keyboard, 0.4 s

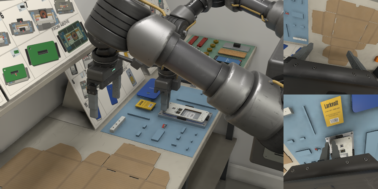R 109 781 1328, -1 100 0, 42 0 91, 9. L -77 608 1039, 0 100 0, -43 0 -90, 110. Base. Camera 823, 2 49 87, 100 -4 0

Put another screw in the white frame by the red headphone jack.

R> a78 r2 s34 e10
